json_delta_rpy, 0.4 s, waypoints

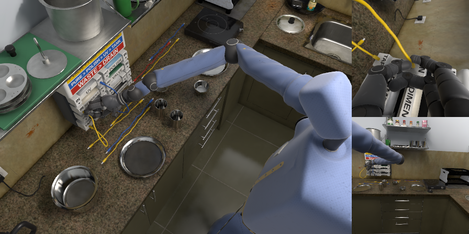R 1018 91 264, 65 65 -38, 29 24 92, 0, tips 0 -8 168, 15 8 173, -15 -26 119. Base. Camera 201 567 1502, 30 -47 -83, -84 -54 0

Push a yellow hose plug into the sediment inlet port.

{"arm": {"position": {"x": 14.2, "y": -1.1, "z": -1.1}, "rotation": {"roll": 0.0, "pitch": -0.1, "yaw": -0.7}, "thumb": {"thumb_x": 0.0, "thumb_y": 25.9, "thumb_z": -16.1}, "index": {"index_x": 0.0, "index_y": -20.8, "index_z": -12.0}, "middle": {"middle_x": 0.0, "middle_y": -0.3, "middle_z": 0.2}}}
